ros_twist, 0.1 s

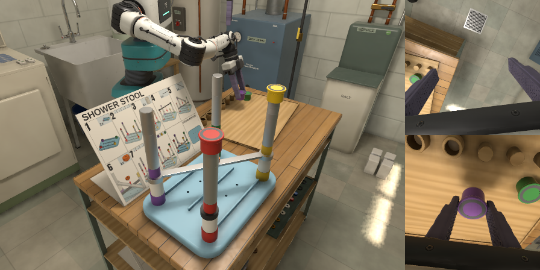R 514 -95 87, 32 -13 -94, 39 92 1, 48. L 420 308 340, 0 0 -100, 0 100 0, 128. Base. Camera 504 -1269 618, -12 82 -55, 99 15 0

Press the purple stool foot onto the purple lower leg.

right_twist: {linear: {x: -0.069, y: -0.194, z: 0.120}, angular: {x: 0.00, y: 0.00, z: 0.00}}
right_gripper: {position: 0.038}
left_twist: {linear: {x: 0.000, y: 0.000, z: 0.000}, angular: {x: 0.00, y: 0.00, z: 0.00}}
left_gripper: {position: 0.128}
cmd_vel: {linear: {x: 0.000, y: 0.000}, angular: {z: 0.00}}
